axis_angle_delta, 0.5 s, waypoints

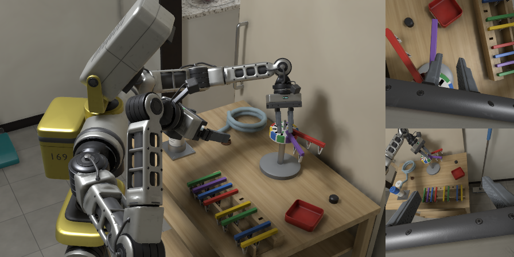R 319 -152 546, 58 60 -55, 70 -72 -5, 110. L 560 344 219, 10 -52 -85, -98 -19 0, 27. Base. Camera 368 -1201 1236, -6 83 -55, 100 8 1

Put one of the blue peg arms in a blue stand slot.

right position: 0.0 0.0 0.0
left position: -10.4 -6.2 -6.4; rotation: -0.01 0.00 -1.00 34.7
base: 0.0 0.0 0.0
